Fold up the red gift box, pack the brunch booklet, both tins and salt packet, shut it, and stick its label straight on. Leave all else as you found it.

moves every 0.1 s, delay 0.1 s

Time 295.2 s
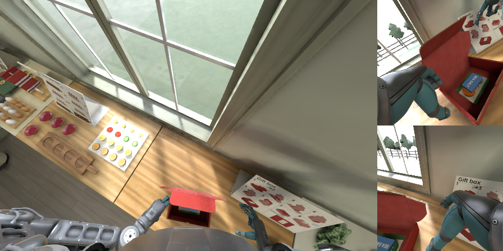C569 R563687196450585518534500594096t515488623i524606624m506606625r490541566e639588190 L465698206517598494447505415061t515491624i524415625m506416625r490460566e366607208 E500569

L475491514497479489500e487474485
L474490513496481489500e489473488
L474489512496483489500e490472491
L476489510497486490500e491473493
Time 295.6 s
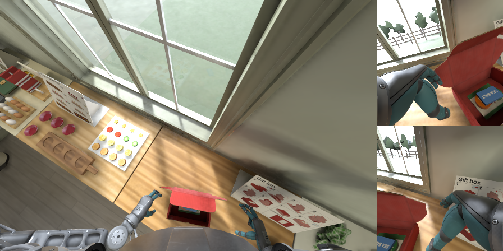C569 R563687196450585518534500594096t515488623i524606624m506606625r490541566e639588190 L455694212535594496477505403061t515491624i524415625m506416625r490460566e361596202 E500569

L479489508497488491500
L482490507497491492500
L485492506498493493500
L489494504498495495500
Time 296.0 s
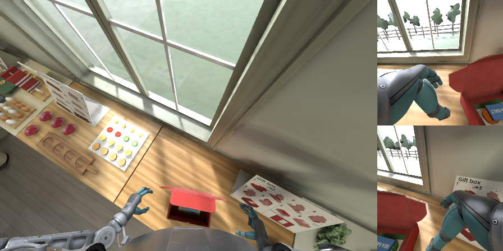C569 R563687196450585518534500594096t515488623i524606624m506606625r490541566e639588190 L446689216548588499495502400061t515491624i524415625m506416625r490460566e357585200 E500569

L493496502498497497500
L496498502
L499499500500499499500
L500500500
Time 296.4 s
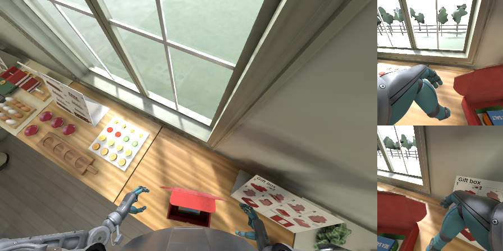C569 R563687196450585518534500594096t515488623i524606624m506606625r490541566e639588190 L443687217553585500500500400061t515491624i524415625m506416625r490460566e357581201 E500569

hold
hold
R484483499510493494500 L504500505t500489500i500511500m500511500
R467466499520486489500 L508500511t500488500i500512500m500512500
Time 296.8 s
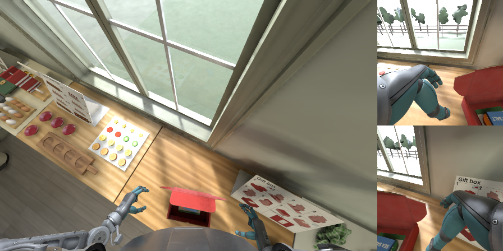C569 R562686196451585519533498594096t515488623i524606624m506606625r490541566e639588190 L443687217553585500500500400060t515491624i524416625m506416625r490460566e357581201 E500569

R454461502522484486500 L509500513t500489500i500511500m500510500
R447465508519483484500 L510500513499500500500t501496500i500502500m500501500
R441473513511482485500 L509500513t500498500i500502500m500502500
R438481516502483487500 L509500514t500498499i500503499m500503499
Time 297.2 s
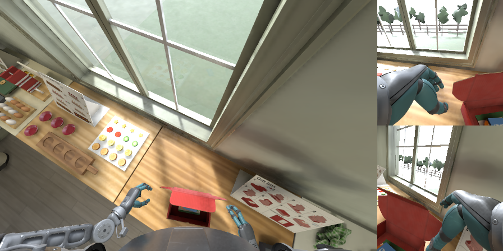C569 R542671198463587533505466594096t515488623i524606624m506606625r490541566e635594183 L447687223553585499500499400037t515479624i524427626m506427625r490460566e357583201 E500569

R436488516493488492500 L509500514t501492499i499506499m500506499r500499498
R437493513485492497500 L509499513499500500500t500498500i500501500m500501500r500499500
R445495509482496501500e470538485 L509499513t500501501i500498501m500498501r500500501e502507498
R457496505483498503500e471533489 L509500513
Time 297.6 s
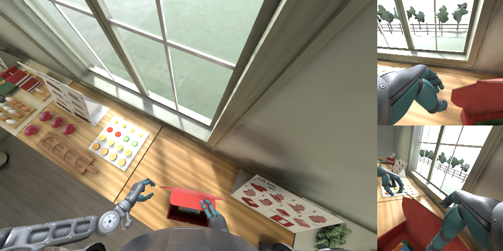C569 R516666204468594515487480597096t515488623i524606624m506606625r490541566e626608175 L451687229553585499500498400029t515475624i524431625m506431625r490459565e358586202 E500569

R475498501489499503500 L506500507t500502500
R491499500 L502500503500500500500
hold
hold
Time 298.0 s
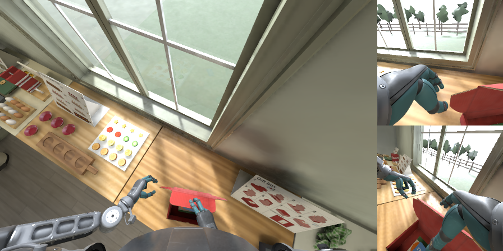C569 R506665204465594503486492599096t515488623i524606624m506606625r490541566e618617172 L453687232553585498500498400034t515477624i524429626m506429626r490460566e358588202 E500569

R501507500
R501515500
R501517499503500500500
R500516497506500501500
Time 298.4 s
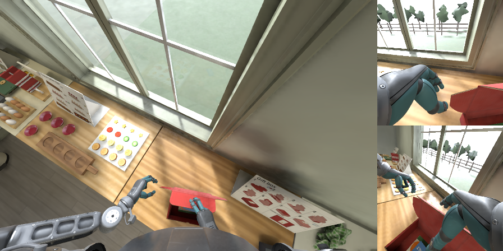C569 R507669204465594503486491599096t515488623i524606624m506606625r490541566e618617172 L453687232553585498500498400034t515477624i524429626m506429626r490460566e358588202 E500569

R499516494510500502500
R499515493514501502500
R498515492516500502500
R498515493516500502500r500499501
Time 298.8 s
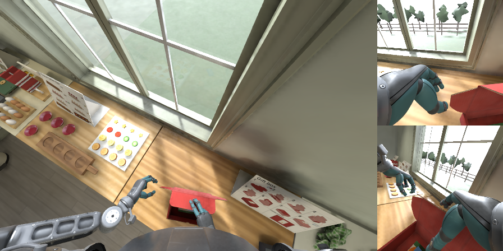C569 R506676202463591520487474596096t515488623i524606624m506606625r490541566e617618172 L453687231553585498500498400034t515477624i524429626m506429626r490460566e358588202 E500569

R499516494516500502500
R499517496516500503500
R499517498516500503500
R499516499515500502500
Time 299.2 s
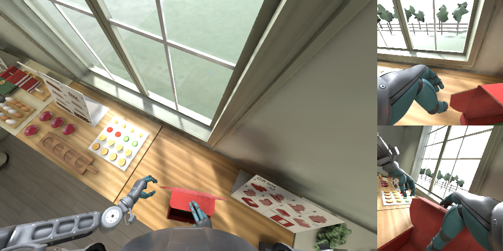C569 R506682201460582541488451586096t515488623i524606624m506606625r490540566e612622171 L453687231553585498500498400034t515477624i524429626m506429626r490460566e358588202 E500569

R500516501514500502500r501500500
R500516502512500502500
R500516504510500502500
R501516505509500501500r500501500
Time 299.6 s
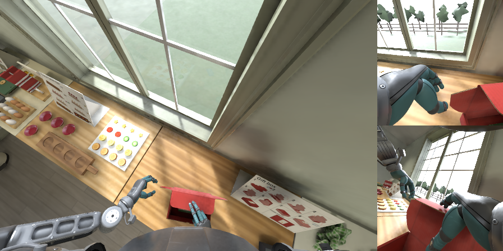C569 R506689202458571557490434575096t515488623i524606624m506606625r491540566e607628172 L453687231553585498500498400034t515477624i524429626m506429626r490460566e358588202 E500569

R501516506509499501500
R500513505507499501500
R500497500498500500500
R499479495488500498500e517487497
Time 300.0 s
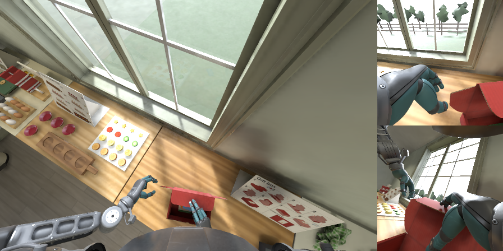C569 R506694204456563564491426566096t515488623i524606624m506609624r490541566e602632174 L453687232553585498500498400034t515477624i524429626m506429626r490460566e358588202 E500569

R500468495484500498500m500497501
R501463499484500498500m500499500r499500500
R501461502485500498500r499499500
R501462504486500498500m500501500
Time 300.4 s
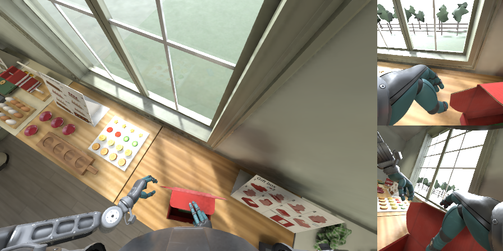C569 R506680202459577548489443581096t515488623i524606624m506606625r490541566e610624172 L453687232553585498500498400034t515477624i524429626m506429626r490460566e358588202 E500569

R501475504492500499500
hold
hold
hold
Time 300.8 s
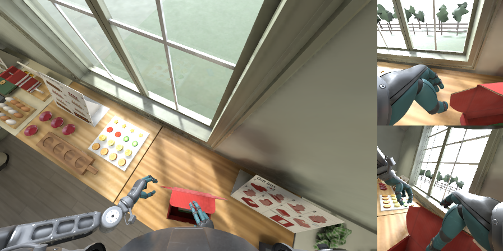C569 R506672203460582540488452587096t515488623i524606624m506607625r489540566e615619170 L453687232553585498500498400034t515477624i524429626m506429626r490460566e358588202 E500569

R519493503494505503500t500517501i500488501m500488500
R540487507488510506500e529473514
R553494510485513508500t500514501i500488500m500488500 L502500500
R555506511485514508500t500513500i500489500m500488500
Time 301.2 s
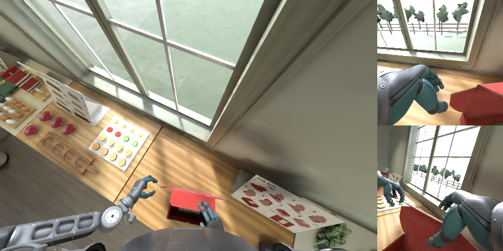C569 R517668204459584534499462592077t515503624i524594625m506596625r489540566e622613173 L453687232553585498500498400034t515477624i524429626m506429626r490460566e358588202 E500569

R555516511484514508500t500514500i500488500m500488500
R555522511484514508500t500513500i500488500m500488500
R553526511485514508500t500510500i500488500m500488500
R549528511485514508500t500502500i500490500m500489500
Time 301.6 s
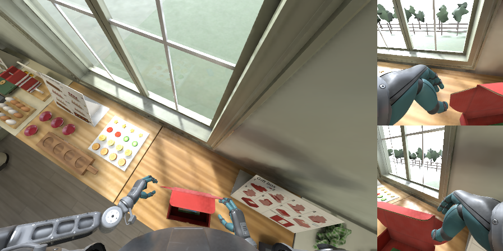C569 R541676209454586523522486597047t515518625i524580625m506581625r489540566e634597184 L453687231553585498500498400034t515477624i524429626m506429626r490460566e358588202 E500569

R543527511489510505500t500502500i500495500m500495500
R535522509493506503500t500499500i500499500
R520513505t501507499i500497499m500497499r501501499
R507504502499501500500t500502500i500499500m500498500r501500500
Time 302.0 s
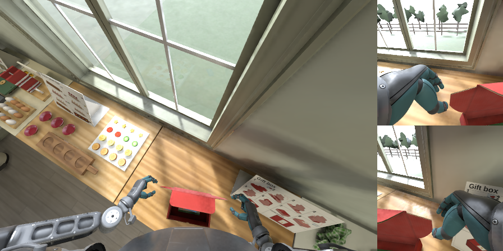C569 R558686213449585517535502594036t515522624i524572625m506573625r490540566e639587193 L453687231553585498500498400034t515477624i524429626m506429626r490460566e358588202 E500569

Rt500505499i500497500m500497499r500500499
Rt500498500i500500501m500500501r500500501
R499501500 L501500500
R492504501500498500500i500501500 L508504500499502500500
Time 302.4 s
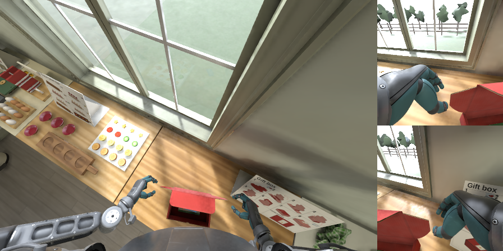C569 R558686213450585517535502594032t515524624i524570626m506571625r490540566e639587193 L453687231553585498500498400034t515477624i524429626m506429626r490460566e358588202 E500569

R485507504499496500500 L515507499499503500500
R482508505499496500500m500500499 L518509499499504500500
R482509505499496500500 L518509498499504500500
R482509505499496501500 L518509499499504500500
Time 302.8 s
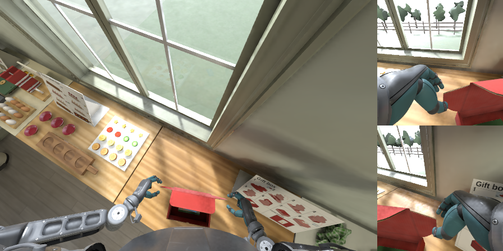C569 R552690214449585513531504595034t515522624i524571625m506571625r490540567e638591191 L459690231553585494495496400034t515477624i524429626m506429626r490460566e360594202 E500569

R484508505499496501500 L517508499499504500500
R490504503 L510505499
hold
L500500500
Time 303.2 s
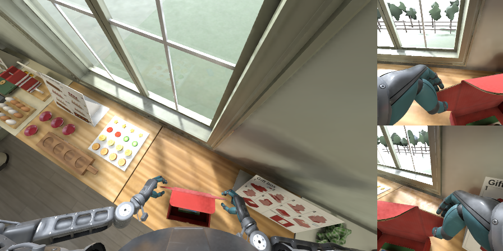C569 R547692216448585510526505596034t515522624i524571625m506571625r490540567e636596190 L465693230552585491491495400034t515477624i524429626m506429626r490460566e362600202 E500569

hold
R500500500500499500500
hold
Rt500504500i500495500m500496500 Lt500495500i500506500m500506500
hold
Rt500504500i500495500m500496500 Li500507499m500506499
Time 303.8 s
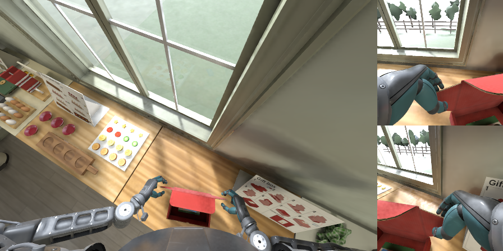C569 R547692216448585510526505597030t515524624i524568626m506569625r490540567e636596190 L465692230553585491491495400028t515475624i524432626m506432626r490460566e362601202 E500569

Rt500504500i500494500m500496500 Lt500496500i500507499m500506499
Ri500495500m500496500 Li500506500m500505500
Rt500503500i500494500m500496500 Lt500496500m500504500
Rt500504500i500494500m500496500 Lt500496500i500505500m500504500
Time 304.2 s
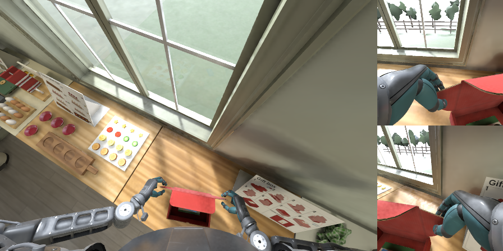C569 R547692216448585510526505597020t515528624i524562626m506565625r490540567e636596190 L465692230553585491491495400017t515471624i524439625m506438625r490460566e362601202 E500569

Ri500494500m500496500 Lt500496500i500506500m500505500
Rt500504500i500494499m500496500 Lt500496500i500506500
Rt500504500i500494499m500496500 Lt500496500i500506500m500505500
Rt499504500i500495500m500496500 Lt500496500m500505500
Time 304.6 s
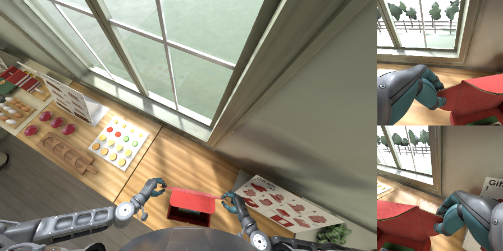C569 R547692216448585510526505597010t516532624i524555626m506560625r490540567e636596190 L465692230552585491491495400007t515466624i524446626m506443625r490460566e362600202 E500569

Rt499504500m500496500 Lt500496500m500505500
Rt500504500m500496500 Lt500499500m501500500
Rm500495500 Lt500493497i499505498m500502498r500500499
Rt500499500m500495500 Lt501487495i498507497m500505496r500500497
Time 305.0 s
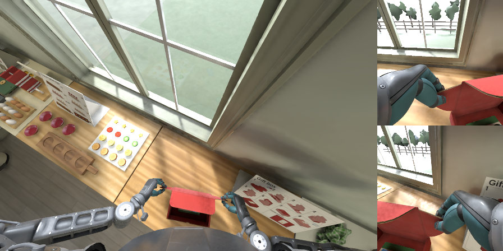C569 R547692216448585510526505597002t515536624i524551626m506555625r490540567e636596190 L465692230552585491491495400001t515464625i524449626m506447626r490460566e362600202 E500569

Rt501506498i499495498m500499499r500500499 Lt502483494i497509497m499507496
R500501500t501514495i498492497m500497497r500500497 Lr500500497
Rt502519493i497491496m500495496 Lr500500497
R500500499499505500500r500500497 L500500499499496500500i498509496r500500497
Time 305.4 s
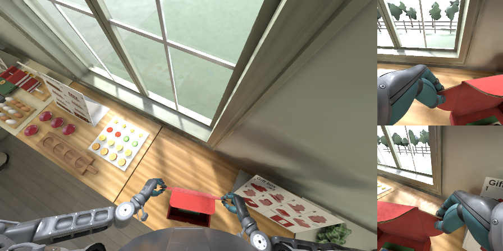C569 R547692216448585510526505597000t515537624i524550625m506553625r490540565e636596190 L465693230553585491491495400000t515462624i524450626m506448624r490460563e362601202 E500569

R500500498499512500500r500500497 L500500498499488500500r500500497
R499500498498517501500t502516494m499494497r500500497 L500500497498482500500
R499500498498519501500r500500497 L500500498498481500500t502484494i497508497r500499497
R499500498498519501500 L500500499498481499500
